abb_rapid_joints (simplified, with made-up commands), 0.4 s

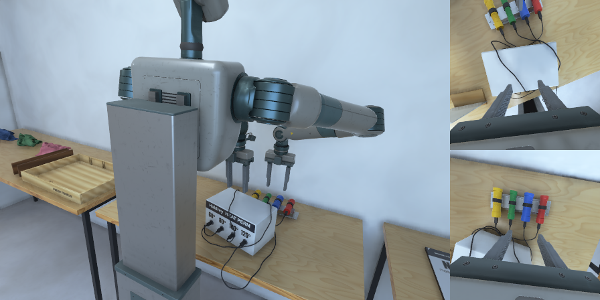R joints 79 39 -107 114 -109 72 -101, 508 -181 187, 0 -1 -100, 1 -100 1, 70. L joints 78 2 -107 131 -113 82 -62, 296 -68 243, 0 -7 -100, -23 -97 7, 70. Torso joints 925. Base. Camera -581 -436 739, 84 42 -33, 46 -89 5
T_ROB_R: MoveAbsJ [78.5,38.8,-106.9,113.9,-109.0,72.5,-101.3], v10, fine, tool0;
T_ROB_R: g_MoveTo 69.6;
T_ROB_L: MoveAbsJ [77.9,2.1,-106.7,130.6,-113.4,82.4,-61.9], v10, fine, tool0;
T_ROB_L: g_MoveTo 69.7;
Set_torso [925.3];
Set_base [0.0,0.0,0.0];

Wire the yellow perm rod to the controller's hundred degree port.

Stop;
